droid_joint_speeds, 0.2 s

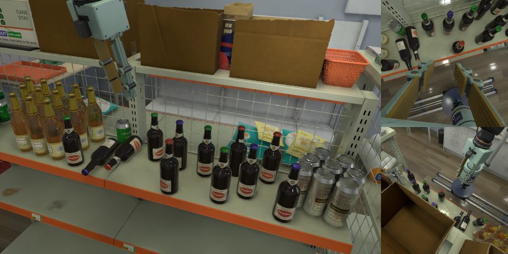R joints 23 4 97 -8 67 33, 597 -288 1388, 14 -19 -97, -81 -58 0, 52. Torso joints 91. Base. Camera -146 -315 1668, 85 -20 -49, -21 -98 4

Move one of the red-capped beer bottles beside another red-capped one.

[0.18, 0.10, 0.20, 0.01, -0.35, -0.27, 0.70, 0.000, 0.000, 0.000, 0.00]
